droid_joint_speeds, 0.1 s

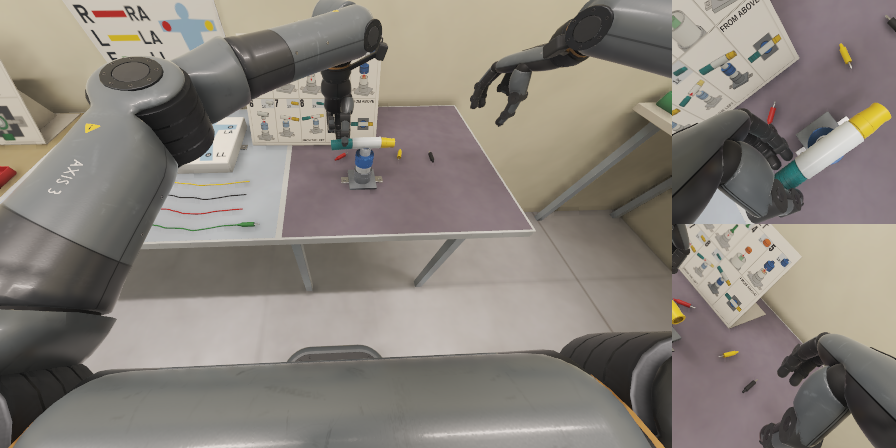R joints 97 99 -89 109 99 -53 16, 600 -365 216, 0 -1 -100, 97 25 0, 58, tips 17 10 123, 27 83 125, 6 84 125, -13 40 67. L joints 98 20 -79 52 103 -92 52, 617 -43 134, -64 -2 -77, -77 0 64, 34, tips 17 -22 124, 26 -72 125, 6 -72 125, -13 -40 66. Torso joints 520. Base. Camera 122 -3 483, 57 -2 -82, -4 -100 0

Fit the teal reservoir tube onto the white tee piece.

[0.00, 0.00, 0.00, 0.00, 0.00, 0.00, 0.00, 0.40, 0.000, 0.000, 0.000, 0.000, 0.000, 0.000, 0.000, 0.000, 0.000, 0.000, 0.000, 0.000, 0.08, -0.19, 0.04, -0.43, 0.00, -0.11, -0.21, 0.63, 0.000, 0.017, 0.000, -0.001, -0.029, 0.000, 0.000, -0.024, 0.000, 0.000, 0.000, 0.000, 0.001, 0.000, 0.000, 0.00]
